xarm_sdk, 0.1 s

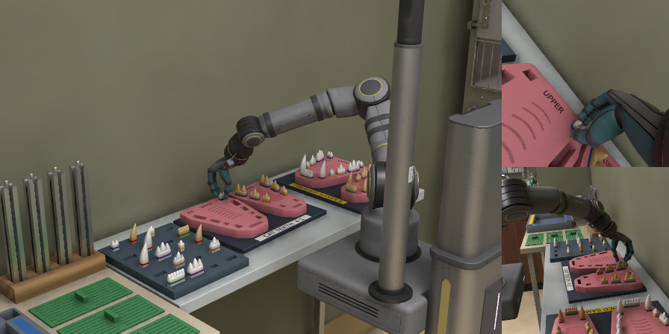R 551 69 853, -3 -5 -100, 100 9 -3, 18, tips 13 21 105, 17 52 105, 3 51 106. Base. Camera -822 1307 1605, 67 -66 -34, -70 -71 0
arm.set_servo_cartesian([551.4, 69.4, 852.8, -178.0, 2.5, 95.3])
arm.set_gripper_position(188)
arm.move_thumb(13.0, 21.4, 104.7)
arm.move_index(17.3, 52.4, 105.1)
arm.move_middle(3.0, 51.5, 106.1)
base.move(0.0, 0.0, 0.0)

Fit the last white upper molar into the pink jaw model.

arm.set_servo_cartesian([549.0, 99.3, 874.4, -178.4, 2.0, 94.8])
arm.set_gripper_position(421)
arm.move_thumb(13.0, 12.5, 104.7)
arm.move_index(17.3, 64.5, 105.1)
arm.move_middle(3.0, 65.4, 105.1)
base.move(0.2, 0.0, 0.0)
